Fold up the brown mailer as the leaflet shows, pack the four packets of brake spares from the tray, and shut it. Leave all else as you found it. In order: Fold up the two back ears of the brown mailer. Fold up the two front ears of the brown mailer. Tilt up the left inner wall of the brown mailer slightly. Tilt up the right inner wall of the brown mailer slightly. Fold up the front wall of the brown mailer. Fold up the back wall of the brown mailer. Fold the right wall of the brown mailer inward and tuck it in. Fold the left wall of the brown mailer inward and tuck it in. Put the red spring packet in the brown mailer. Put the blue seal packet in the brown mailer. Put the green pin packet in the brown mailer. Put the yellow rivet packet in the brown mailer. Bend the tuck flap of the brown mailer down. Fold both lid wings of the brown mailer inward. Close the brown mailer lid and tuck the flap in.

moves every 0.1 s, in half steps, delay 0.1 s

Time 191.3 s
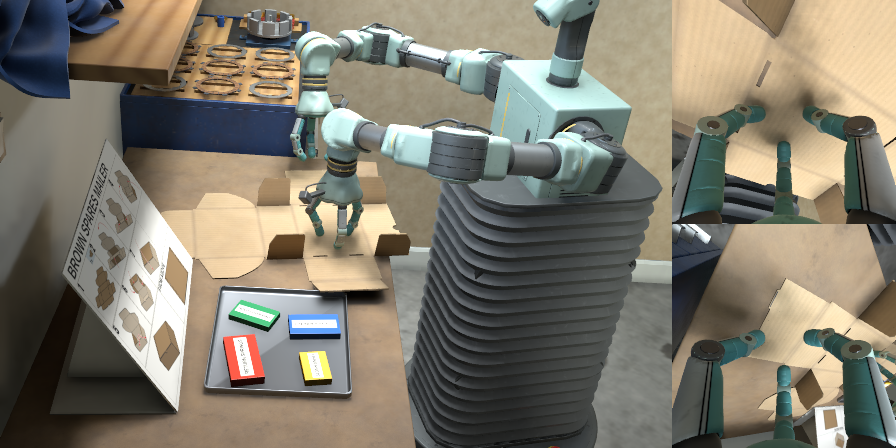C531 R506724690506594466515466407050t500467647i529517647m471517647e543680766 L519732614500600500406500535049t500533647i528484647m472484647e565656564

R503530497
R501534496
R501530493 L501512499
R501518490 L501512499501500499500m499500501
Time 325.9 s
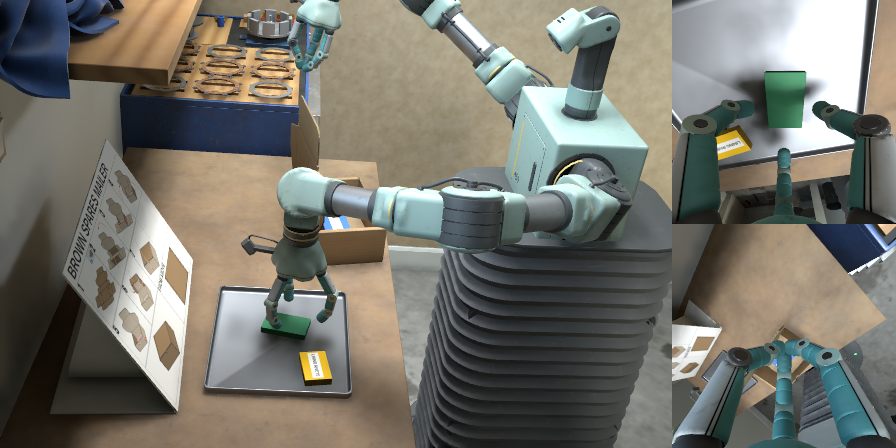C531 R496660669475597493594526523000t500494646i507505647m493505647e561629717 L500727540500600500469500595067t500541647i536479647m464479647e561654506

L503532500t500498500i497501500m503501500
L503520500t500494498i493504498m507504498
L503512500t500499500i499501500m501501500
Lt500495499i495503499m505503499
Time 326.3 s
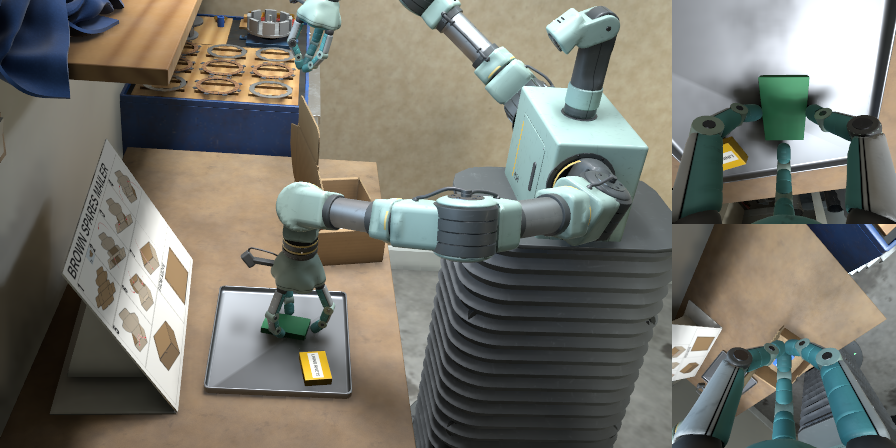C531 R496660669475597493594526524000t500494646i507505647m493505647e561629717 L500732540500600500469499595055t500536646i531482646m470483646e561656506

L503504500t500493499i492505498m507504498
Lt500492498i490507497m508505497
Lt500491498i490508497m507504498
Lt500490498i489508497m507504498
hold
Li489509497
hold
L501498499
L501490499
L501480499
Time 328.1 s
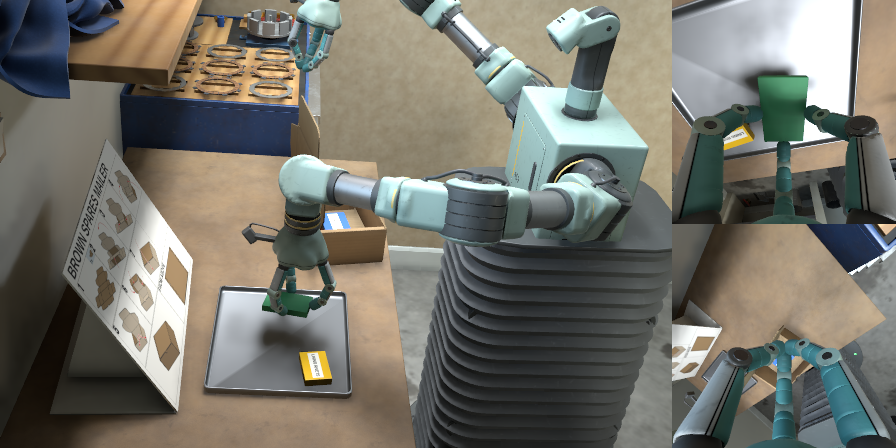C531 R497660669475597493594526523000t500494646i507505647m493505647e561629717 L501719540500600500469499595050t500534647i530482646m474485645e563650506

hold
L501496501
L510480507500488500500
L524448521500466500500
L545432536500444500500
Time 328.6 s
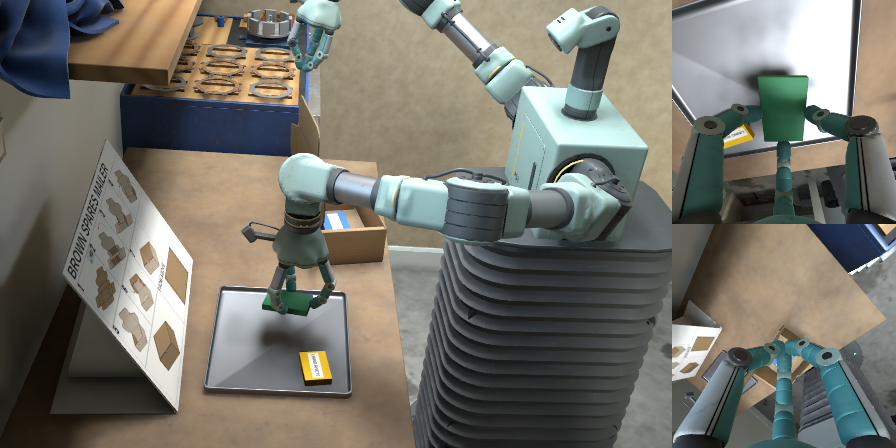C531 R496660669475597493594526524000t500494646i507505647m493505647e561629717 L501718540500600500467500594050t500534647i530482646m474485645e563650507

L563438551500430500500
L574460559499424499500i491511496
L578476563499420499500
L578484566500420500500
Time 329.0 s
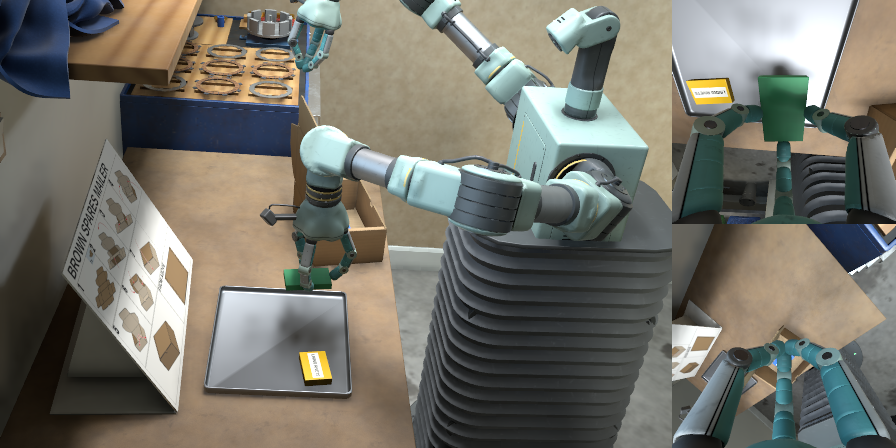C531 R497660669475597493594526524000t500494646i507505647m493505647e561629717 L510709548500600500435500576050t500534647i531482646m475485645e566644505

L578488566500420500500e504490501
L577488567500420500500e499490507
L574488573501418499500e490492516
L567488580501418499500e480494526
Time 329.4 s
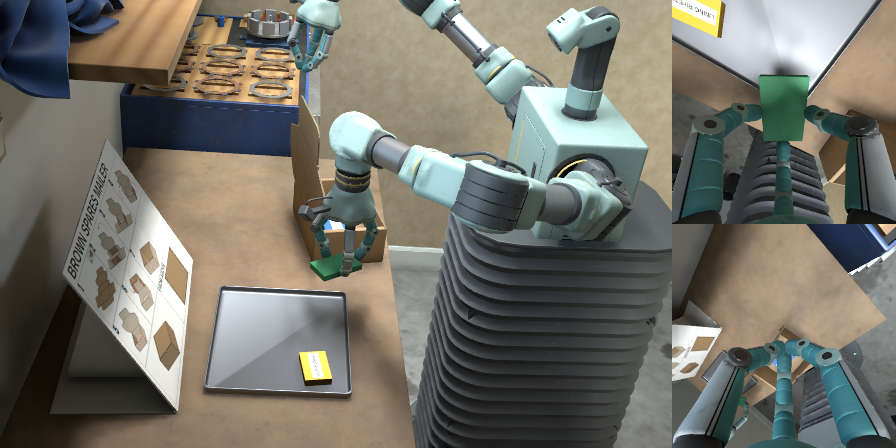C531 R496660669475597493594526523000t500494646i507505647m493505647e561629717 L523707560499600500406500535050t500534647i531483646m475485645e567642505

L559488589501418499500t500490497i489509497m505503499
L543488604500420500500
L526488624500420500500
L504486641500424500500
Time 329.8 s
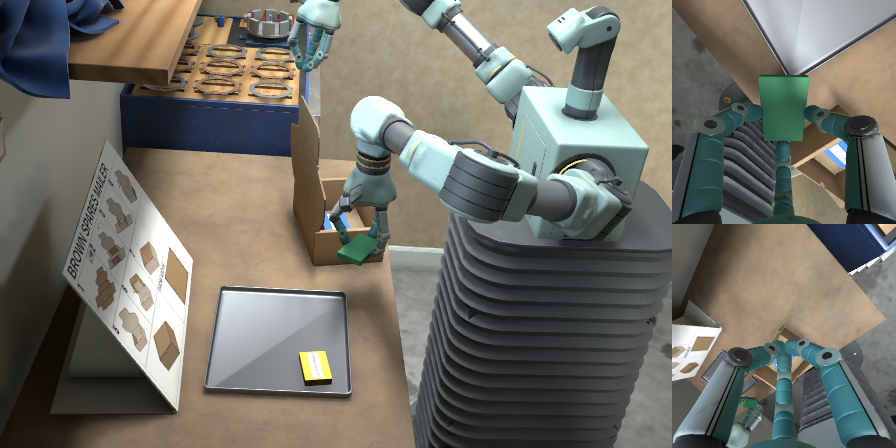C531 R497660669475597493594526524000t500494646i507505647m493505647e561629717 L530706574500600500400500497050t500534647i531482647m475484646e564641510

L483488654500430500500
L466488660500436500500
L456488661500440500500
L453492662501444501500
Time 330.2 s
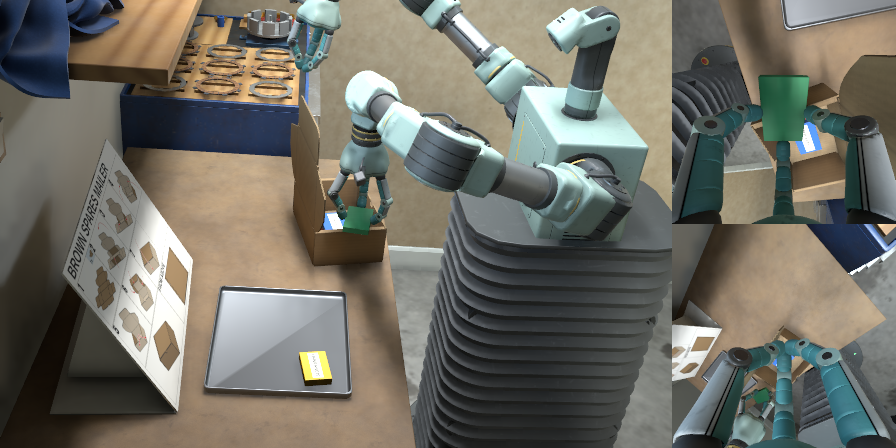C531 R496660669475597493594526523000t500494646i507505647m493505647e561629717 L527704598500600499409500459050t500534647i531482647m475484646e553640529

L454500657501446501500
L461524633501456501500
L474560592501468501500i489510496m504504498
L485588547501482501500
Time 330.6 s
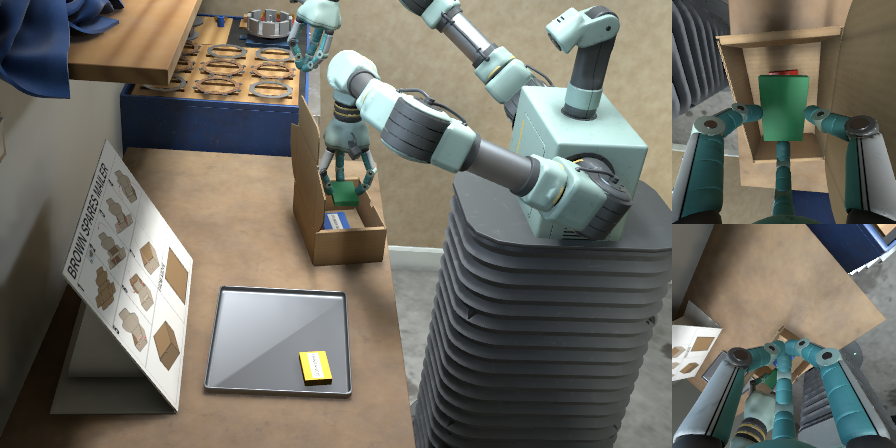C531 R496660669475597493594526523000t500494646i507505647m493505647e561629717 L519706622500600499424500435050t500534647i531482647m475484646e545641555

L496600516
L500588500
L503568497
L503544500
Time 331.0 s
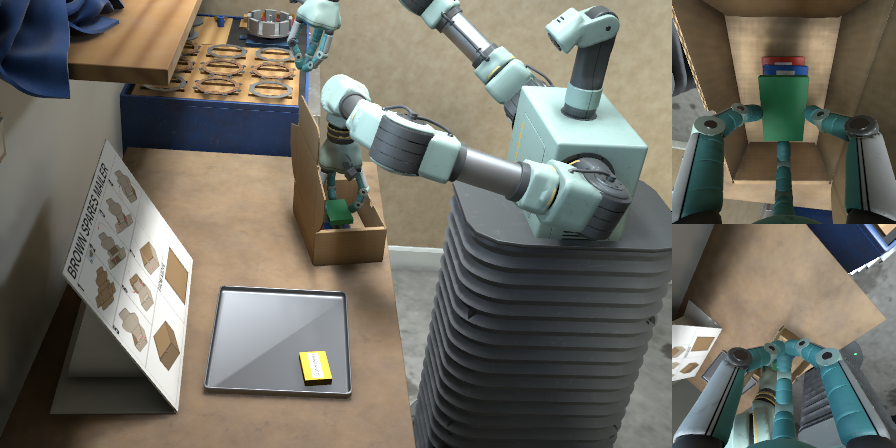C531 R496660669475597493594526524000t500494646i507505647m493505647e561628717 L518722626500600500428500431050t500534647i531482647m475485645e541653561

L503522500
hold
hold
hold
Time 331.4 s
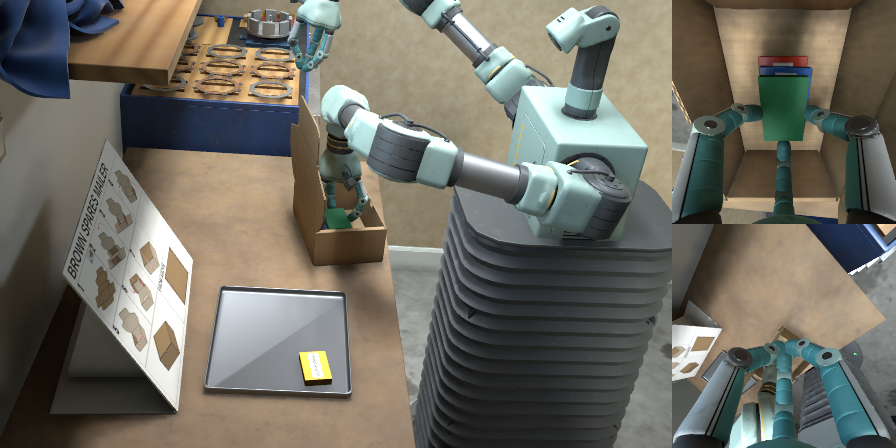C531 R497660669475596493594526523000t500494646i507505647m493505647e561628717 L518725627500600500427500431050t500534646i531482647m475485645e541655561

hold
L503498497t500495499i495505499m502501500
L503496497t500501500i500501500m501500500
L503492497t500502500i501499500m499499500
L503480497t500503500i502499500m497499500
L503442497t500503500i503498500m496498500
Ri496499498 L507404493t500507500i507497500m491495501
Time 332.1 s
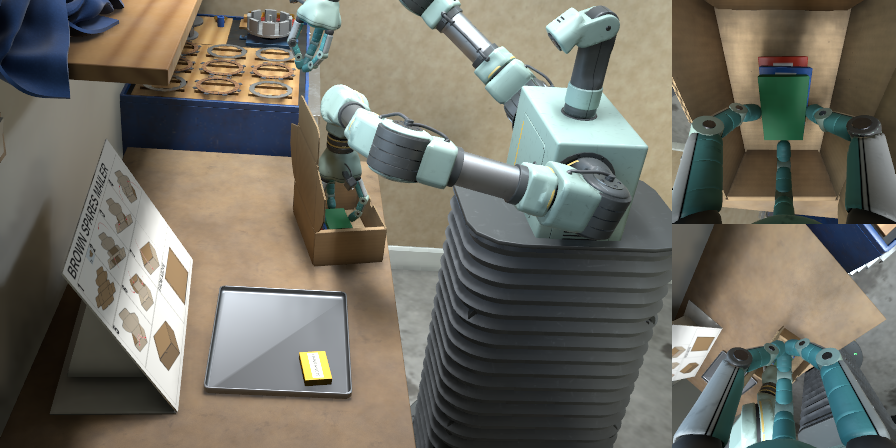C531 R496660669475597493594526523000t500494646i507505647m493505647e561629717 L518724627500600500427500431054t500537647i532481647m473484646e541654561

L517384469t500511500i510495500m487492501
L528392438i508496500m488493501
L538428397
L543462368
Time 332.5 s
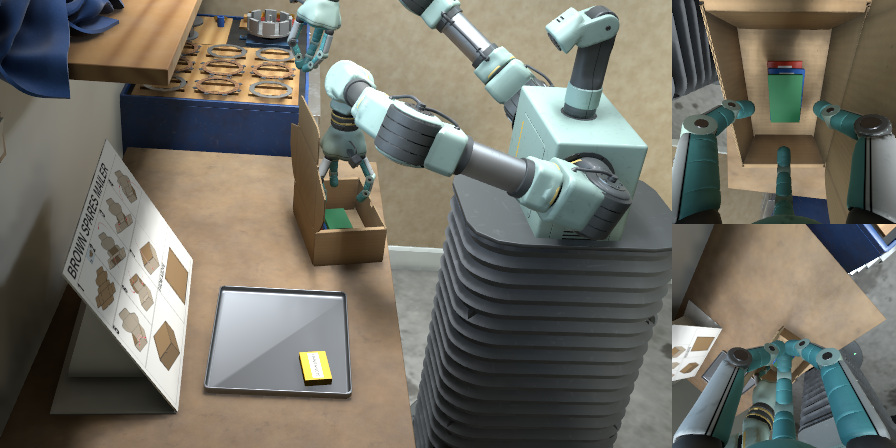C531 R497660669475597493594526523000t500494646i507505647m493505647e561628717 L520709623500600500427499431076t500547647i541477647m462478647e544644557

L547490350501502499500
Ri496498498 L547500344
L546504343
L540506343499502499500
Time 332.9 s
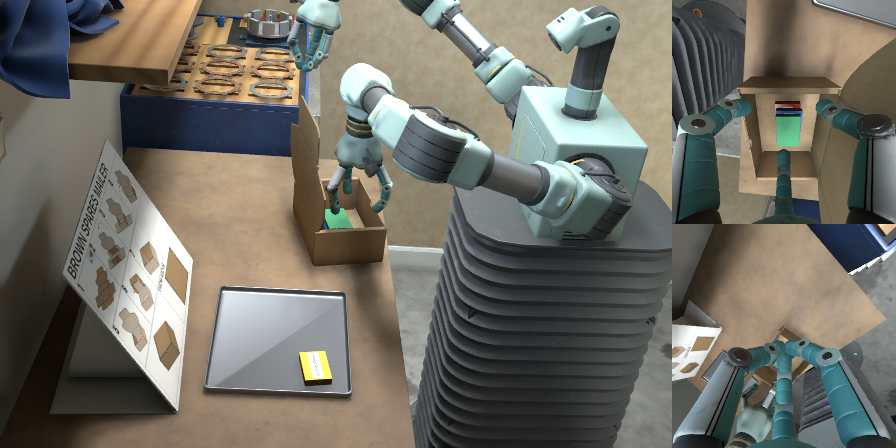C531 R496660669475597493594526524000t500494646i507505647m493505647e561629717 L527705598500600501427500432081t500549647i542476647m458476647e552641528

L527508341
L513510342
L491514342499502499500
L471516345
